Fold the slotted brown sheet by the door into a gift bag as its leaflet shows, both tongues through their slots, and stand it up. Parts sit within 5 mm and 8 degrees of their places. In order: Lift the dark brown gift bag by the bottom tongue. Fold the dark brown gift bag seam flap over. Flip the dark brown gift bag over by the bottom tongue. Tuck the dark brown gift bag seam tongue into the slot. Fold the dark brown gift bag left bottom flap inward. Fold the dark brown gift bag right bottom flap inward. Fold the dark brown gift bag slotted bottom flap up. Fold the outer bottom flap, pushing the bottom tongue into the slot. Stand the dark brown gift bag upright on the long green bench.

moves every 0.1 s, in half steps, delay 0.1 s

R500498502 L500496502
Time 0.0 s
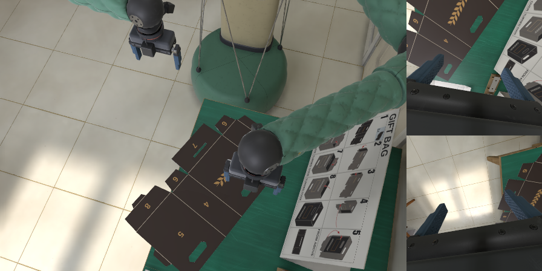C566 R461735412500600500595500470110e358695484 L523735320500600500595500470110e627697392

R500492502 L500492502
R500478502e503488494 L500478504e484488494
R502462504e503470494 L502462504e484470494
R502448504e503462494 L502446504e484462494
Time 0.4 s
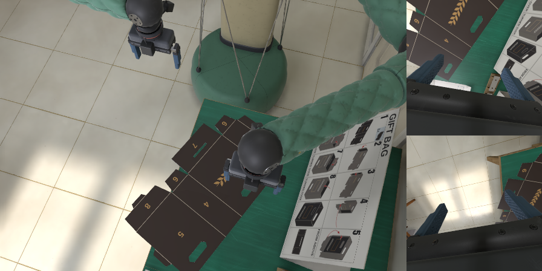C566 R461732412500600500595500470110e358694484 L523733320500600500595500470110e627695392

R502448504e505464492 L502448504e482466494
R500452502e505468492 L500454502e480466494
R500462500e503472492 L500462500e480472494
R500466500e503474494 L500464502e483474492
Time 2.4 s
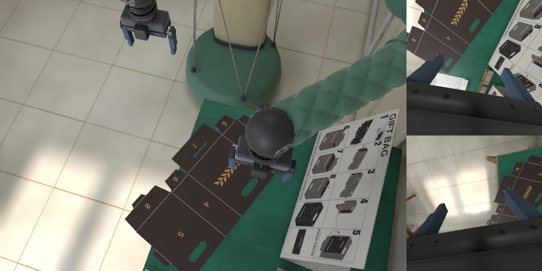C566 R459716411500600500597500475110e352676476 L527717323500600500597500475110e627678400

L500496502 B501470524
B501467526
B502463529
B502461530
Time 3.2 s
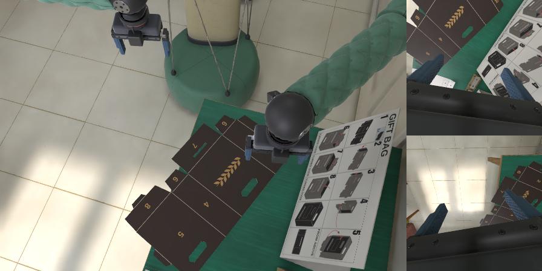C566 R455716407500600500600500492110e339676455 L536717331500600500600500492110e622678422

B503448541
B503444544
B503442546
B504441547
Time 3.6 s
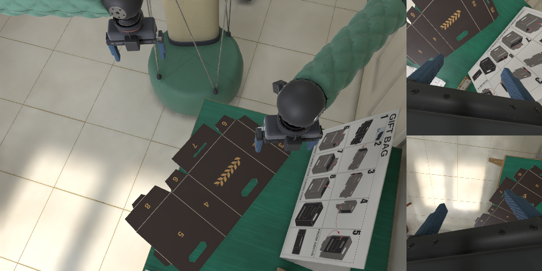C566 R452716403500600500600500504110e331676437 L542717338500600500600500505110e616678439

B504438549
B504437549
B504437550
B505433553
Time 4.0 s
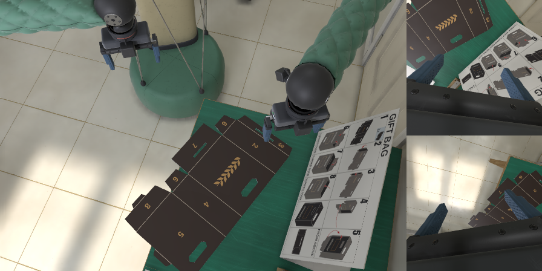C566 R448716398500600500598500519110e325676415 L547717347500600500598500519110e606678457

B504433553
B504434553
B505432554
B505430555
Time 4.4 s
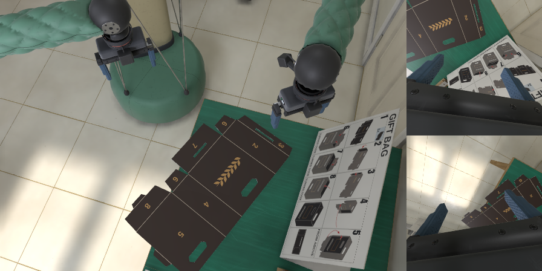C566 R446716393500600500594500534110e322676389 L552717358500600500594500535110e593678476

B505431555
B505431554
B505429556
B505430556
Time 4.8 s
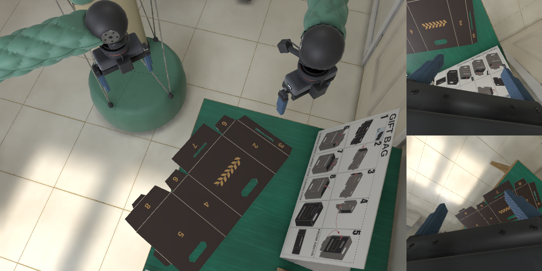C566 R445716387500600500587500549110e323676363 L555717370500600500587500549110e575678493

B505430555
B504431554
B504432553
B505432554
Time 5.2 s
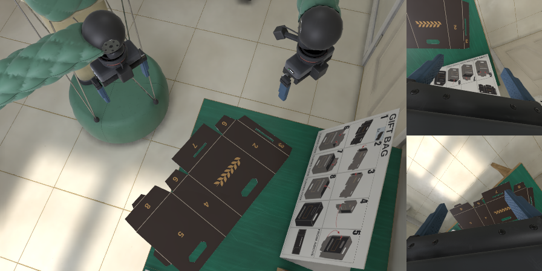C566 R444716380500600500578500563110e328676337 L556717382500600500578500563110e556678506

B505433553
B504434552
B504436551
B504438549
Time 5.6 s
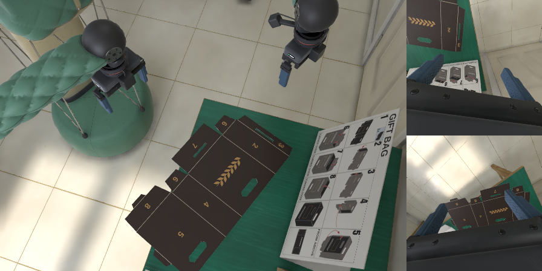C566 R445716374500600500567500574110e337676313 L555717393500600500567500574110e535678517

B504439548
B504442546
B504443545
B503445543
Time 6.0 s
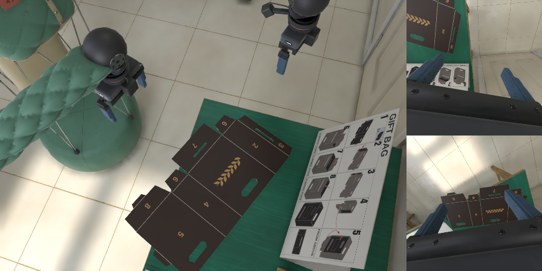C566 R446716369500600500556500583110e348676293 L552717403500600500556500583110e515678523

B503448541
B503451539
B502454537
B502456535
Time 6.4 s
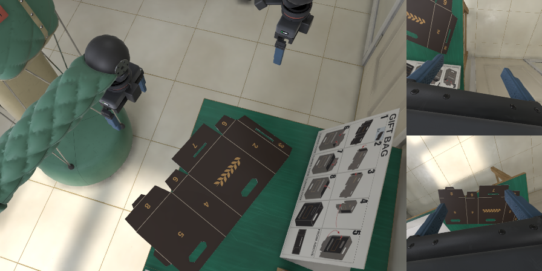C566 R448716365500600500545500589110e360676277 L549717411500600500545500589110e498678526

B502459532
B502461530
B502465527
B502469525
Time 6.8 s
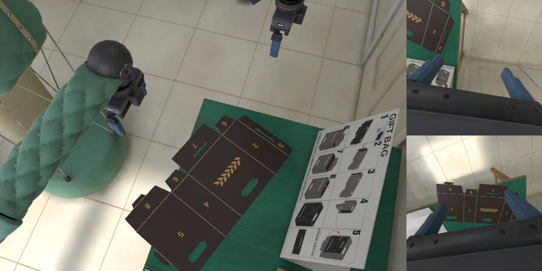C566 R450716361500600500537500593110e371676265 L546717417500600500537500593110e483678526

B501473522
B501474520
B501478518
B501482515
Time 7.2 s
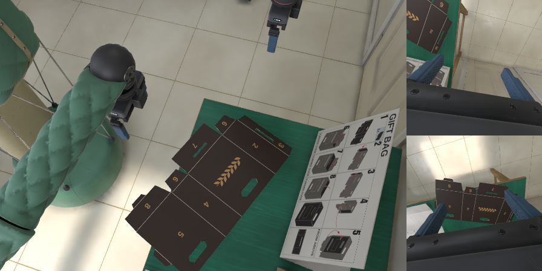C566 R451716359500600500530500595110e381676257 L543717422500600500530500595110e472678526

B500486511
B500489509
B500492506
hold
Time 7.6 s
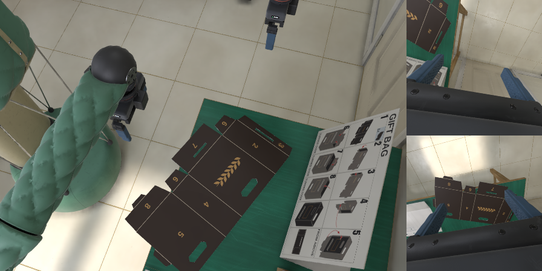C566 R452716359500600500528500596110e383676254 L542717424500600500527500596110e468678526

hold
hold
hold
hold
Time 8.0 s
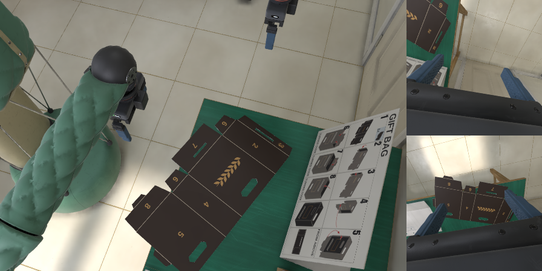C566 R452716359500600500527500596110e384676254 L542717424500600500527500596110e467678526

hold
hold
R498488500e506498503 L496486500e506496482
R498472500e506484503 L496470500e506482482
R496454500e508470505 L498454500e508470483
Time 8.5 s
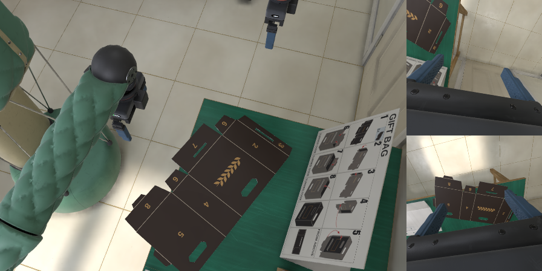C566 R452715358500600500527500596110e384676254 L542715424500600500527500596110e467677526

R496448502e508462505 L496448502e508464481
R496454502e508466505 L496454502e508466483
R498454500e508466505 L498454500e508466481
R500456500e506464503 L500456500e508464481
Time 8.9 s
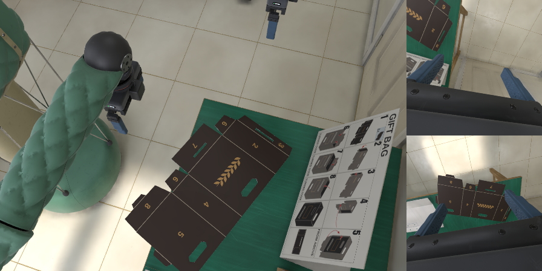C566 R451705359500600500527500596110e384667254 L542705424500600500527500596110e467668526

R498456500e508464505 L498456500e508464483
R496454500e506464503 L496454500e508464483
R496458500e506466503 L496458500e508464483
R496474500e508478503 L496472500e506476482
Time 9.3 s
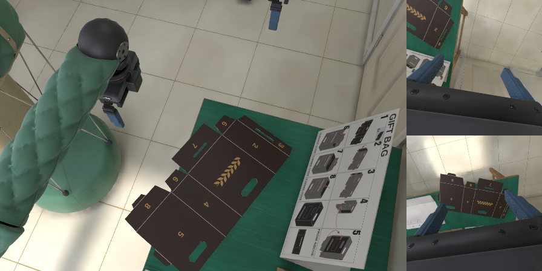C566 R452695359500600500528500596110e384657254 L542696424500600500527500596110e467659526

Le508494481
L498498500
hold
hold
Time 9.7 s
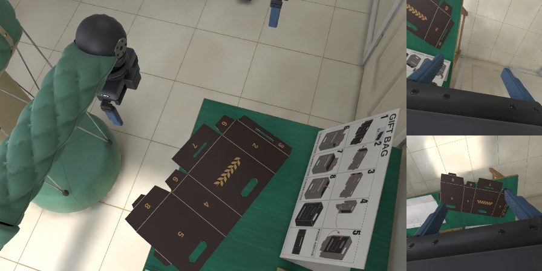C566 R452694358500600500527500596110e384654254 L542694424500600500527500596110e467655526

hold
R496500504508506499460 L492500501500502496460
R497508506516512500460 L488508501503506492460
R499518506528520501460 L482518500503510488460
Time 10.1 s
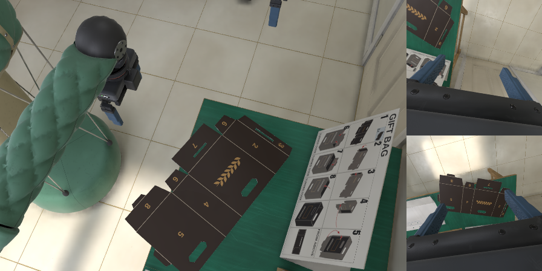C566 R452694359500600504530496595100e383655253 L541695424502600500528499596094e467655526

R499526508540530502470 L476524500504514482477
R499534510554540503500 L470534499506520478500
R499538512564548508500e426584457 L464540500507524475500
R499540512567552515500 L460542498505524472500
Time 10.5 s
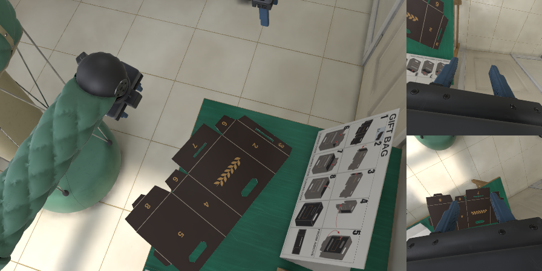C566 R452701361503594535552469579060e374666246 L536702424516599503539491591060e465657532

R501538512569552519500 L462542500503524472500
R501540510568552525500 L462546500503526472500
R501538508566550528500 L464546500503526474500
R501542506565550532500 L462546498503528474500e490522521
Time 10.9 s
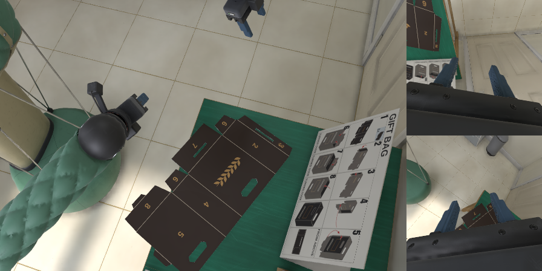C566 R452710363511567573581452532060e356683239 L528712424537593501553478582060e462661540

R502542502565552536500e433568489 L462546498502528476500e490522523
R500544498561552538500 L460542498502526476500e490526521
R498546496558552540500 L460544498502528478500e488528521
R497550494554554541500 L458546498502528478500e490530519
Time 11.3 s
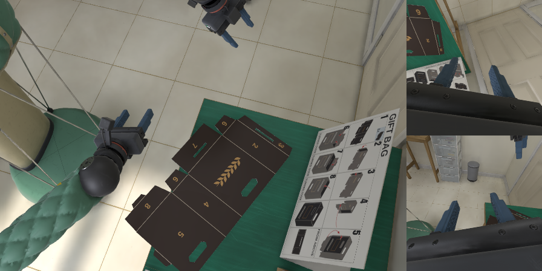C566 R453719363529534589594474480060e340696236 L520722423552585494563466570060e458665547

R497554490550556541500 L460550498504528478500e488534519
R497546488546556539500 L462542494504528480500e493524509
R493556485542556538500 L460550498506526482500
R492556483540558538500 L458550498508526481500
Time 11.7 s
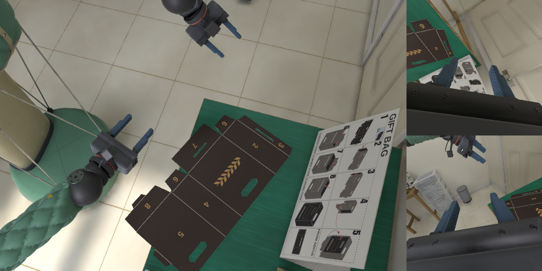C566 R452731361557515581579516441060e327705235 L512733422563577485570454554060e455670553

R490554479537560536500 L458548496510524481500
R490554479533560533500 L460548494510522481500
R486556477533562531500 L460548496510522481500
R484556474534562527500 L460548496512522479500e503524492
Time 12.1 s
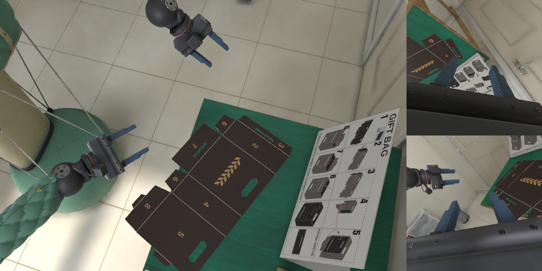C566 R451743356583515553539551424060e322706235 L504743421570568478571440538060e454677555

R482554474534564523500 L462546496514520479500e505524488
R483550472534566519500 L462546494514518479500e508528483
R480550474537568514500 L460548496516516479500e508534481
R479548472537566510500 L464544497516514477500e508538477
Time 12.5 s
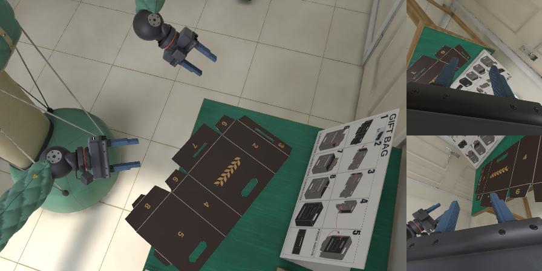C566 R447755349596522515493573432060e322719239 L496754419576559474565427521060e454682554

R475548471540570506500e510610557 L462546494516514477500e510538475
R475546471538572500500e512618567 L462548494516512477500e511538471
R473546471539574494500e515618576 L462548494516510475500e513540467
R473544471539572490500e512608580 L464544495514510475500e511538467
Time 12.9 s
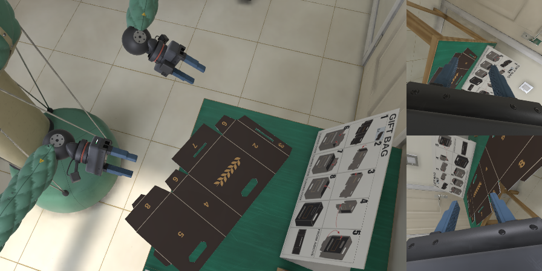C566 R442766343592527473465588468060e324741250 L488764418583549473552415505060e455690550

R470544475537572488500e510606585 L462544494514510475500e511540467
R472536477531566487500e508590581 L466538495514508479500e509536469
R477530484525556486500e507572569 L472532495510506483500e507530473
R485522488517540490500e507550551 L482522496507504489500
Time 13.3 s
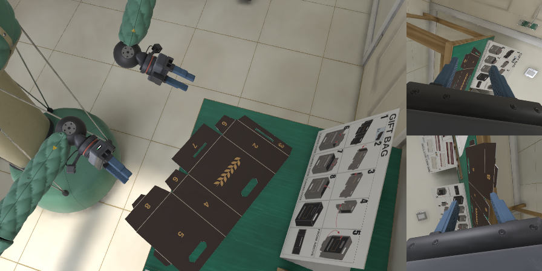C566 R436775337572532439467594510060e324761266 L481774417588538472538408493060e457698543

R489512493511526493500e504536537 L486514499505504492500
R494502495504514496500e504518518 L492504499502502496500
R498498500502504498500 L496500500
hold
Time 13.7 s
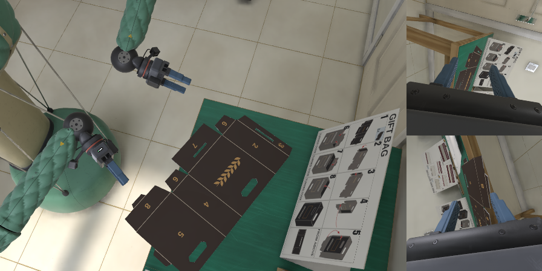C566 R434778335563534430473594522060e324769273 L479777417589534471533406490060e458701541

hold
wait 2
R498496500 L498496502
R498494500 L496494502
hold
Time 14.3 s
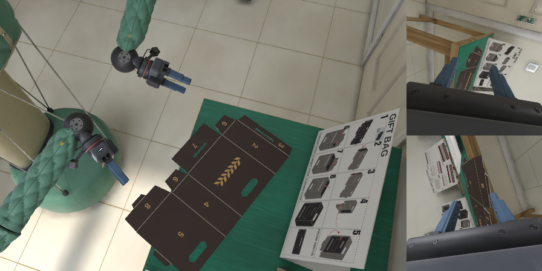C566 R434778335563534430473594522060e324768274 L479777417589535471533406490060e458701541

hold
hold
R500506498496500496466 L500502498497500490490
R503516494491500489500 L502508498494500479500
R505530490486500483500 L502516500491500467500
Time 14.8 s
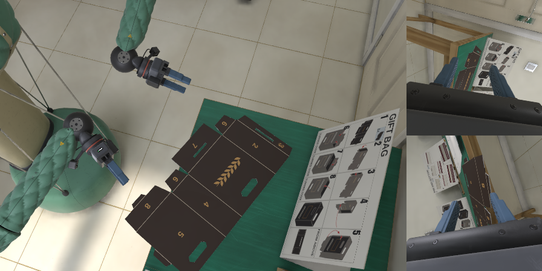C566 R434779335564531430476595520057e324769274 L479777416591530471529405491050e457704540

R507540487480500476500 L504518500488500459500e499550472
R510546485478500474500 L500516500487500465500e501542470
R512544483480500476500 L498510500490500475500
R514532481484500480500 L498502502495500485500
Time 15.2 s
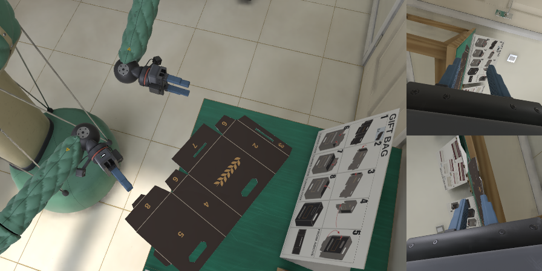C566 R436787332567513427490599508026e322770274 L480781416595506470506400498050e457711536

R516520479489500487500
R518508478
R520500476e515490491
R520496476500500500500e517490492
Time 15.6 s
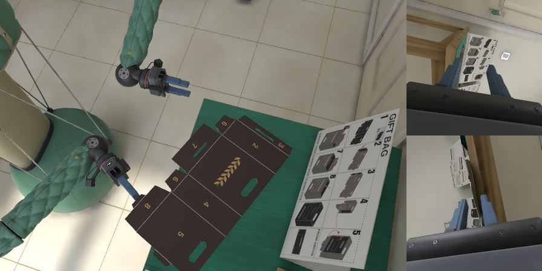C566 R440792328567500426500600500026e323770275 L480781417595500470500400500050e457714535

R520496476e515492493
R518498478e511494495
R518498478e510494497
R514496483e510496499
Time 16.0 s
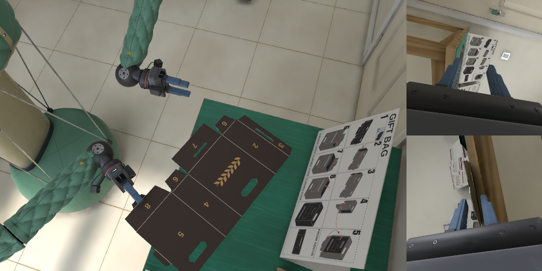C566 R445792323567500426500600500026e324768272 L480781417595500470500400500050e457714535

R507496489500500500475e508496499
hold
hold
hold
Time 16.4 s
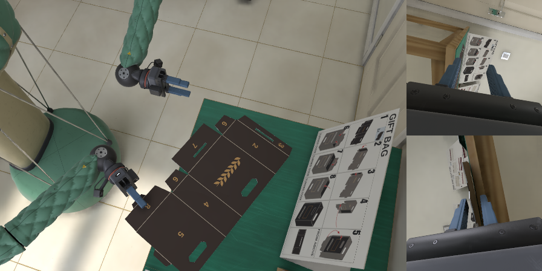C566 R447792320567500426500600500014e325766271 L480781417595500470500400500050e457714535

hold
R498498500500498500500 L498498500
R496498498500496500500
R494498495500492500500
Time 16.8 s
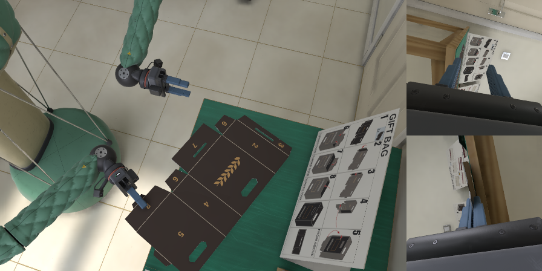C566 R447792320568500426500600500001e325766271 L480782416595500470500400500050e457714535

R492498495500488500500
R491498493500486500500
R491498491500484500500
R491498491500482500500
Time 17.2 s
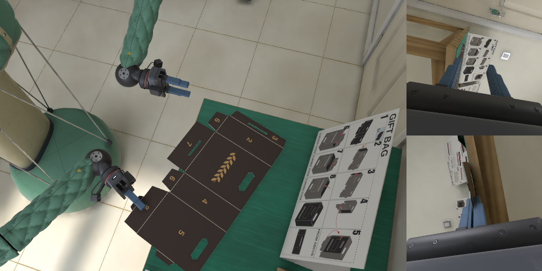C566 R446792319573499432501600500001e322763267 L480782416595500470500400500050e457714535

R489498491500482500500
R489498493500484502500
R489498491500484502500
R491498491500482500500
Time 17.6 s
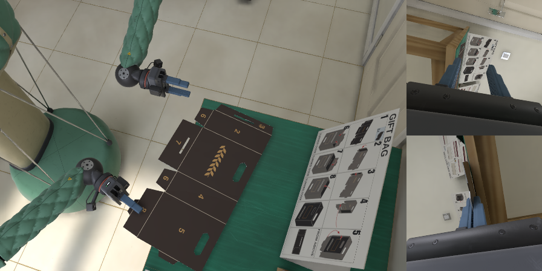C566 R444792317581500441500600500001e317757261 L480781416595500470500400500050e457714535

R489498493500482500500
R490496495500484500500
R490496495500486500500
R494498495498492500500
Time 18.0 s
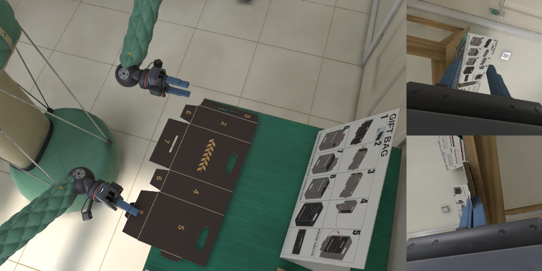C566 R442792315588500452500600500001e312750255 L480781416595500470500400500050e457714535

R496498498500494500500
Re507492495
hold
hold
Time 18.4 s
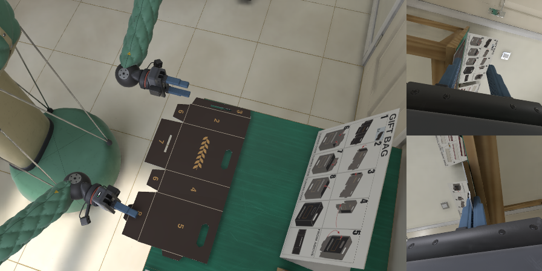C566 R441792314590500457500600500001e311747253 L480781416595500470500400500050e457714535

hold
R498496502498500500519 L500506500500500500474
L504516498
R498498502 L508530497
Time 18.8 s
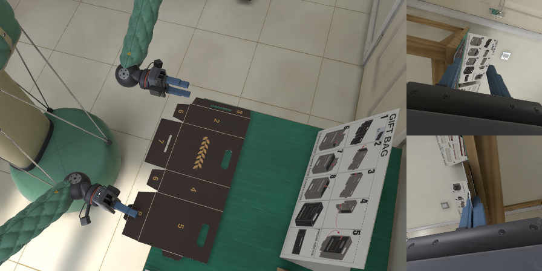C566 R441792314590499457501600500001e311746253 L480782416595500470500400500050e457714534

L514540497e502518480
R496498504500504500500 L517536496e504514478
R491496505500510500500 L521524494
R483496510500516500500 L525512492
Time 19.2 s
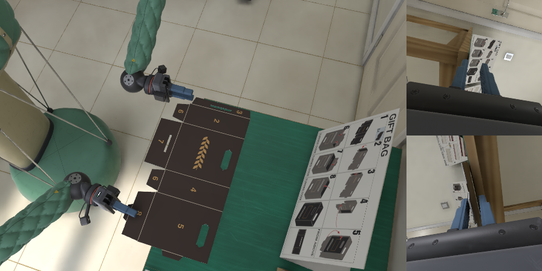C566 R441792314590499456500600500020e311747253 L483790415595500470500400500024e457717531

R477496512500522500500 L525504494
R475496514500526500500 L520498496
R477494514500526500500 L512498497
R481496512500520502500
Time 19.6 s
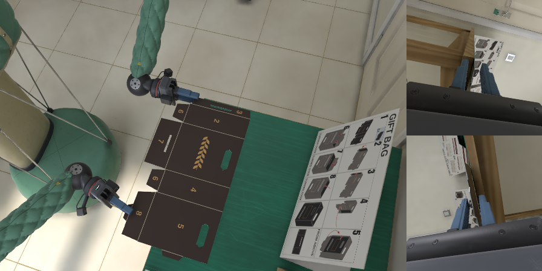C566 R437792316582500443500600500020e312754258 L488792413595500470500400500024e457718530

R485496507500512500480 L500498502500500500476
R492496503500506500500
hold
hold
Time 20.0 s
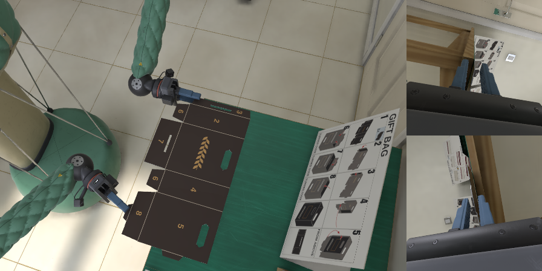C566 R434792318576501435499600500006e312758262 L489792413595500470500400500016e457718529

L500496502502500500500
L500486502510500497500e509486491
L498472500523500492500e515474489
L496458496539500488500e510476499
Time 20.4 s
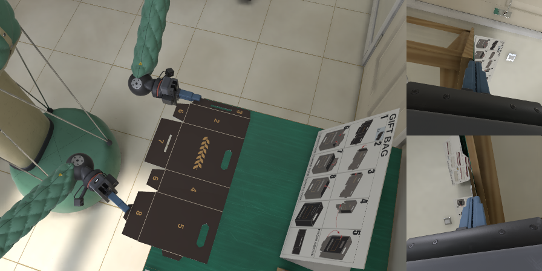C566 R434792318576501435499600500001e312758262 L489791413595500470499400497001e458717529

L495444491554500483500e508476503
L493440485564500478500e515468489
L492442477569500477500e513476485
L489448469568500479500e516478477
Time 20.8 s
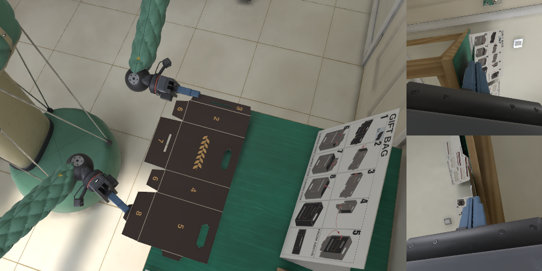C566 R434792317576501435499600500001e312758262 L488781411595500470487409460001e460710529

R500498504 L487450465570500479500e512488477
L486456462571500477500
L485468464569500477500e520484460
L487474467569502477500e513494465
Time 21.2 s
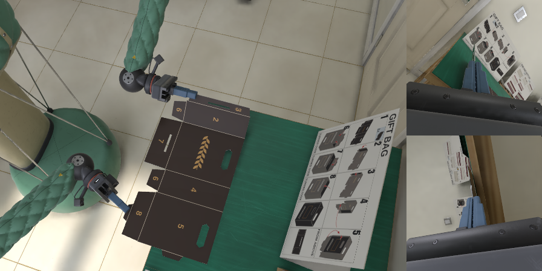C566 R434792318576501435499600500001e312758262 L486771404595500470475444421001e463706524

L487482469570500479500e507508475
L487484469570500479500e509500465
L487488471571500477500e509502465
L489492469569502477500e512496461
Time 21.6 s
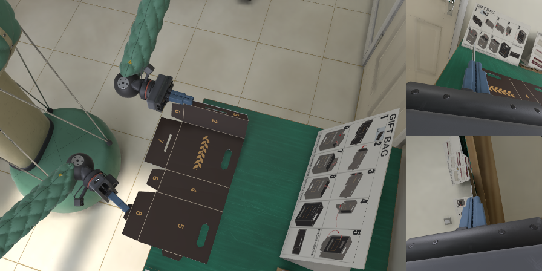C566 R434792318576501435499600500001e312758262 L484767397595500470470496405001e466705517

L489498471568500479500e509504467
L490498475570500479500e503512472
L492504481571500477500e500516478
L495508489571500477500e499514486
